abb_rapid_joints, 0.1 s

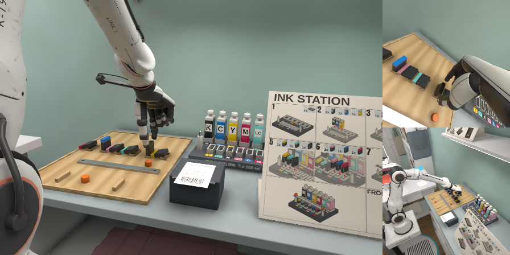R joints -6 14 112 -16 20 8, 671 72 73, 0 -1 -100, 100 3 0, 32, tips 21 29 177, 21 104 178, 9 62 106, -14 57 94, -31 56 85. Torso joints 472. Base. Camera -72 -251 347, 93 23 -28, 24 -97 2
MoveAbsJ [-5.9,14.2,112.0,-15.8,19.6,8.4], vmax, fine, tool0;
g_MoveTo 32.3;
Set_thumb [21.0,29.4,176.8];
Set_index [21.2,104.3,178.0];
Set_middle [9.0,61.7,105.6];
Set_ring [-14.1,57.3,94.1];
Set_little [-30.6,55.5,84.5];
Set_torso [471.7];
Set_base [0.0,0.0,0.0];

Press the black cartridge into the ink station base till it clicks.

MoveAbsJ [-6.0,15.3,112.8,-17.2,17.4,11.1], vmax, fine, tool0;
g_MoveTo 26.5;
Set_thumb [21.0,34.4,176.8];
Set_index [21.2,99.3,178.0];
Set_middle [8.3,61.7,105.6];
Set_ring [-14.2,57.4,94.3];
Set_little [-30.3,55.5,84.3];
